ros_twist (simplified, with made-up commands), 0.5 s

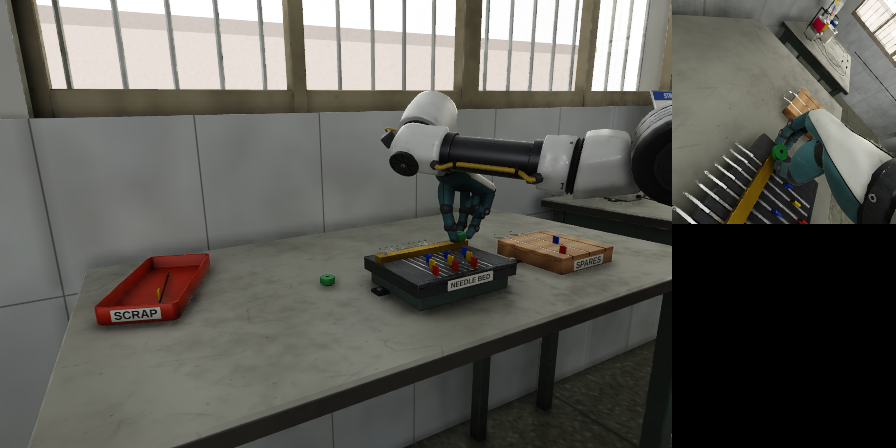R 407 -437 73, 0 -1 -100, -40 -92 1, 21, tips 10 28 124, 25 63 126, 5 65 125, -10 42 56, -22 42 51. Base. Camera 238 292 267, 49 -84 -23, -87 -49 -4

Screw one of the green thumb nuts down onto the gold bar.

twist: {linear: {x: -0.001, y: -0.001, z: 0.001}, angular: {x: 0.02, y: 0.00, z: 0.03}}
gripper: {position: 0.032}
thumb: {thumb_x: 0.005, thumb_y: -0.006, thumb_z: 0.002}
index: {index_x: -0.002, index_y: 0.010, index_z: 0.000}
middle: {middle_x: 0.002, middle_y: 0.008, middle_z: 0.002}
ring: {ring_x: 0.000, ring_y: -0.003, ring_z: 0.015}
little: {little_x: 0.000, little_y: -0.002, little_z: 0.012}
cmd_vel: {linear: {x: 0.000, y: 0.000}, angular: {z: 0.000}}
